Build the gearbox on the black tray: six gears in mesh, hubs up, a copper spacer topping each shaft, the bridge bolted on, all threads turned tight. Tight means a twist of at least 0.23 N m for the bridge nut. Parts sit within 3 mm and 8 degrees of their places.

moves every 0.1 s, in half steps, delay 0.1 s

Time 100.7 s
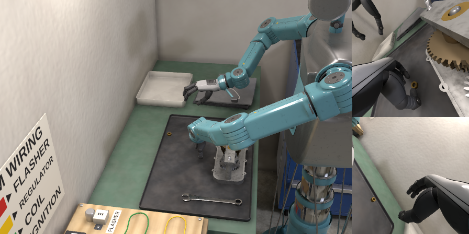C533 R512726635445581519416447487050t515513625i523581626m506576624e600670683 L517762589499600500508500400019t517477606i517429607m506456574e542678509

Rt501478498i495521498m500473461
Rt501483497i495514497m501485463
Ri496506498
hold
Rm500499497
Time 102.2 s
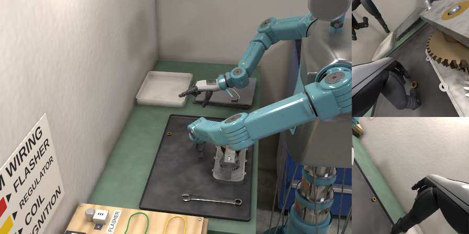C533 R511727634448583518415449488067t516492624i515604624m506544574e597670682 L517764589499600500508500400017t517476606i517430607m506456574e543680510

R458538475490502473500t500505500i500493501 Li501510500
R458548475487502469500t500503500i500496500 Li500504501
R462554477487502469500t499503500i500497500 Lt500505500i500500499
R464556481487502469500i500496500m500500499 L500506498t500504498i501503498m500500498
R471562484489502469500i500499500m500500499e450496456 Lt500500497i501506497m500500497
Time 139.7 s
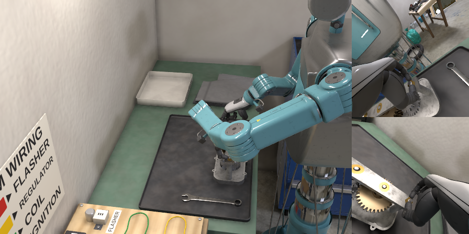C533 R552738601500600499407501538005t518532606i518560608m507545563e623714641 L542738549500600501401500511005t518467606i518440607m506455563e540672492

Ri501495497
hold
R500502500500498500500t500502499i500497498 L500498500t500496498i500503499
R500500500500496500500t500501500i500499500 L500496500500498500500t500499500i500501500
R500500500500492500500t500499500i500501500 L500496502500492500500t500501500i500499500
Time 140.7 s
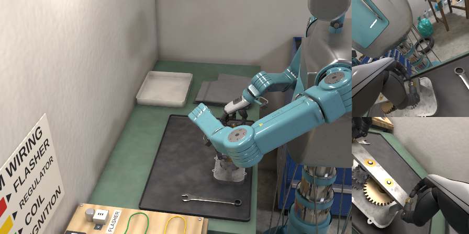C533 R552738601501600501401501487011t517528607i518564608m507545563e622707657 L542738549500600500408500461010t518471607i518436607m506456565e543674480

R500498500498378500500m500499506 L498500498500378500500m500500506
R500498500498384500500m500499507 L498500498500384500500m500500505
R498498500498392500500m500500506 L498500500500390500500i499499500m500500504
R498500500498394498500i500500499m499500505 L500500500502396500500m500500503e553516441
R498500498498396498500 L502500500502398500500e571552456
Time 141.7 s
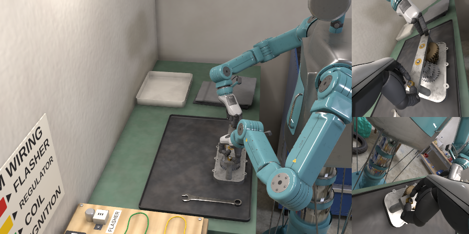C533 R552738600500600500553501415010t518529606i518565607m506543574e589686665 L542738549501600499573499432010t518471607i517435608m506456574e572693460

R502500498500376500500 L500500498498374502500
R500500500500398498500 L502500498498396500500
R500500500502444500500 L504500500498442500500
R500500500502482500500
L502502500
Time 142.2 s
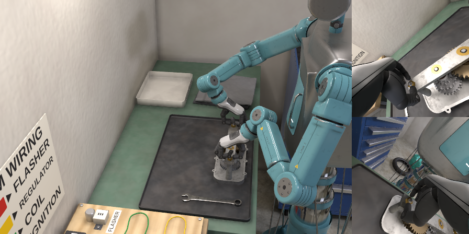C533 R552738600500600500595500468010t518529606i518565607m506543574e577683653 L542738549500600500600500495011t518471607i517435608m506456574e580708477

hold
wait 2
R500502500500502502500t500505500i500495500 L500500500500502500500t500495500i501505500
R500502502500506502500 L500500500502506498500
R498500502500512500500 L500500500502514498500e489490483
R500500500500526500500t500499499i500500499 L498500500500526500500t500500499i500500499
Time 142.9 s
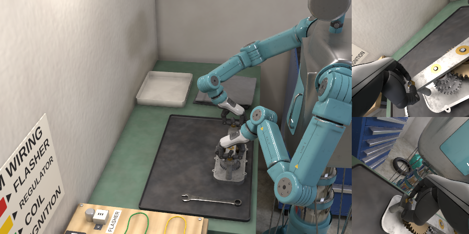C533 R552738600499600500594501465005t517532607i518561608m506543574e577683654 L542738548501600500600499492006t518468607i518438608m506456574e579707475

R500502500500564500500t501502498i501498498m500500498 L498500500500562500500t500497497i500503498m500500497
R498502500500600500500t501505497i501495497m500500497 L498500502500600500500t500494496i501505497
R498500502500620500500t501506497i501494497m500500497 L498500500500620500500m500500497e451408410
R498500502500624500500t501507497i501493497m500500497 L498500502502624500500t500492497i501506498m500500497
R498500502498616500500m500500497 L498500500504616498500m500500497
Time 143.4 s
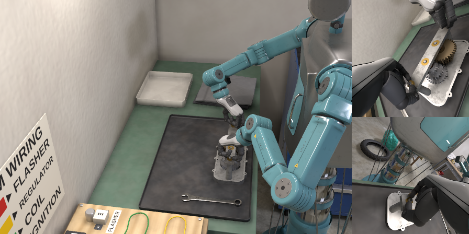C533 R552738600500600501546501411005t518532606i518562607m506543571e593687667 L542738549500600498568498427005t518468606i519439607m506456571e569690458

R498500502498608500500m500500497 L500498502504608498500m500500497
R500502502500606500500m500500497 L498500502502604500500m500500497
R500502502500604502500 L498500502502604500500t501492496i501507497m500500497
R500502502498606502500i501492497m500500497 L498500502502606500500m500500497
R500502500498612500500 L500500502500614498500
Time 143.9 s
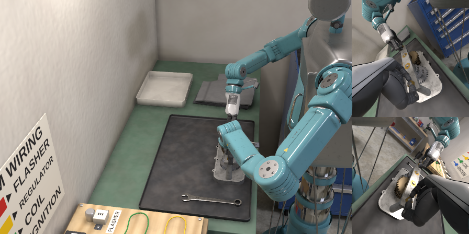C533 R551738601500600501453501412004t518533605i518561607m506543567e611691674 L542738549500600499479499402005t518467606i518439607m506456566e556678461

R500502500500620500500 L500500502500622498500m500499498
R500502500500624502500m500501498 L502500502502624498500e446494597
R500502502500626502500 L502500502502626500500
R498502502500628502500 L502500502500626500500e456482606
R500502502502612500500 L502498502500612500500
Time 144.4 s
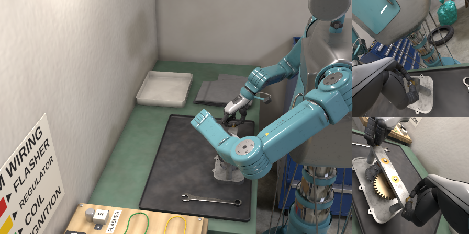C533 R552738601501600500400501498005t518533606i518561608m506544563e622710653 L542738549500600500404500472005t518468606i518439607m506455563e543676485

R500500500502568500500 L502498502500566498500
L502498502498524498500
hold
hold
R498500500500498500500t500504499i501495498 Lt500495498i501504498
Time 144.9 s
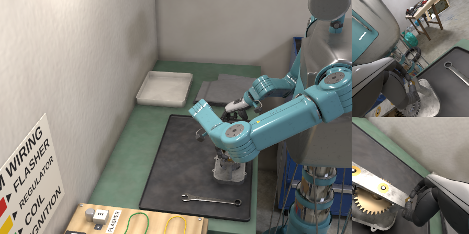C533 R552738601501600500408501539005t518533606i518561608m506544563e622714643 L542738549500600500401501511005t518468607i518440607m506455563e541675492

R498498500500496500500t500501500i500499500 L500498500500496500500t500499500i500501500
R498498500500488500500t500499500i500501500 L500498500500488500500t500501500i500499500
R498500500502474500500t500498500i500502500 L500500500500474502500t500502500i500498500e502496478
R498502500502436500500t500497501i500503500 L500500502500436502500t500503501i500497500
R498502500500398500500t500497501i500503500 L498500500500400500500t500503501
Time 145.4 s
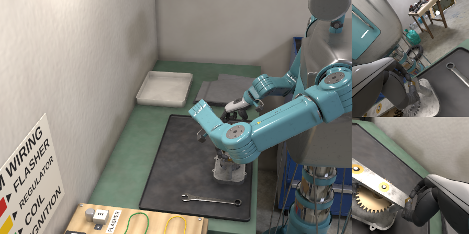C533 R552738601501600500403500525007t518531606i518562608m506544563e622711650 L542738549500600500400500497008t518469607i518438607m506455563e542675487

R500500500498380500500t500498500 L498502500500380498500t500501499i500498500m500501503
R500500498498376498500t500499499 L498502498500376500500m500501506e542502400
R500500498498380498500t500500499m500500502 L498500498500380500500m500500506
R498498500498384500500m500499506 L498500498500384500500i499499500m500500506
R498498500498388500500m500500506 L500500500502388500500m500500505e563522435
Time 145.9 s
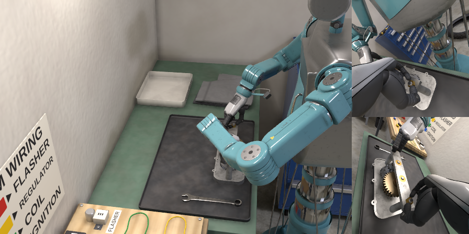C533 R552738601501600502430502429011t518529606i518564608m506544564e612692674 L542738549500600499452499412010t518471606i518436607m506456569e553675463

R498500500498388498500m500500506 L502500502502388500500e584560453
R500500498498386498500m500500505 L500500500500388500500e596586474
R500500498498386498500 L498502496500386502500m500500501
R502498498500384500500m500500502 L498500496498384502500
R502498498500380500500t499500500m500500501 L498500498498380502500
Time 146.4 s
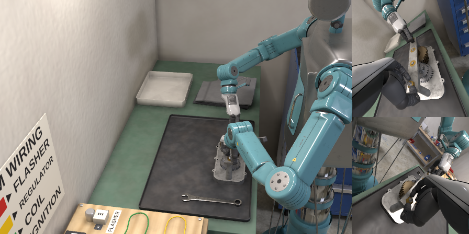C533 R552738601500600501523501403010t518529606i518564608m506544573e593685669 L542738549501600499548499412010t518471606i517435608m506456573e573693459

R502500498500376500500m500500501 L498500498498376502500
R502502500500376500500 L500500498498374502500
R500500500502398500500 L502500498498394502500
R500500500502444500500 L504500500498442500500
L502500500498482500500
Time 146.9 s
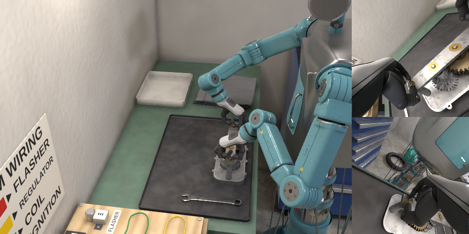C533 R552738600499600500594500465010t517529606i518564608m506543574e576682654 L542738549501600501600499492010t518471606i517435608m506456574e586710479

R500500500502498500500
R500500500
Rt500502501i500497500 Lt499498500i500502500
R500500500500502500500t500505500i500495500 L500502500t500495500i501505500
R500500500500504498500 L500502500498504500500
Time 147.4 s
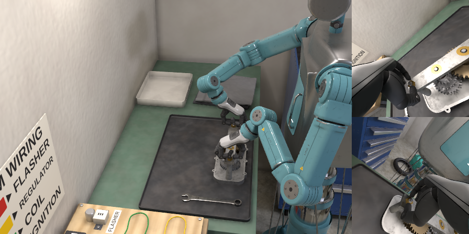C533 R552738600500600500595500468009t517530607i518563608m506543574e576682653 L542738548501600500600499495009t518470606i518436608m506456574e585711479

R500500500502512498500t500504500 L500502500498512502500t500500499i500501500
R498500500502524500500t501500499i501498498 L500502500500524502500t500498499i500501499m500500499
R498500500500560502500t501503498i501495497m500500497 L498502500500560500500t500495497i500504497m500500497
R498502500500598502500t501506496i501492495 L498500500500598498500t500494498i501506497
R498502502500620500500i501493496m500500497 L498500500502618498500m500500497e440414403
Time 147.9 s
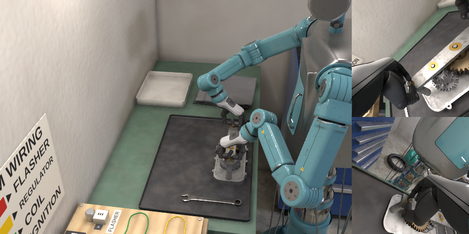C533 R552738600500600501580501441005t518532606i518561608m506544572e583684660 L542739549500600499593500464005t518468606i518439607m507456572e581704468

R498502502498624500500t501507497i502491496m500500497 L500500502502622498500t501492498i501506498m500500497
R498500504498618500500m500500497 L500500500502618500500t501492497m500500497
R498500504498612500500t500507497m500500497 L500500500502612500500m500500497
R498502504500610500500m500500497 L500500502502610498500i501507497m500500497
R500502502500608500500e580526516 L500500502502608498500
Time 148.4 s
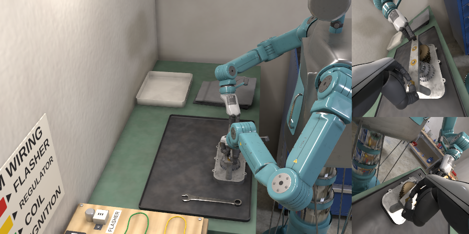C533 R551738600501600501489501401004t518533606i519561608m506544567e604687674 L542738549499600499517499401005t518467606i518439607m507456567e564684458

R500502502498610502500t500505498i501492497m500500497e580546492 L500500502502610498500m500500497
R500502502498618502500i501493497m500500497 L500500502502616500500
R500502502500622500500m500501498 L502500502502622500500
R500502502500626500500t500504498m500501498 L502500502500626500500m500499499
R500502502500626502500i500494497m500501499 L502500502500626500500e446486605
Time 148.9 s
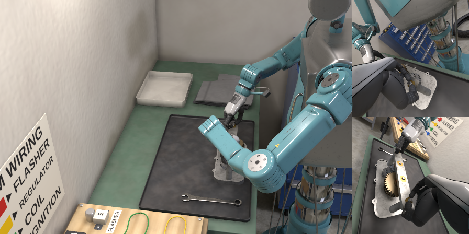C533 R552738601501600500410501457005t518533606i519560608m506544563e620703664 L542739549500600501424500435005t518467606i518439608m507456564e549681475

R500502502500626502500 L504500502500626500500e450474604
R500502502500608502500 L502500500500606500500
R500502502502564502500t500504498 L502500500498562500500
Lt500493496i501505497
hold
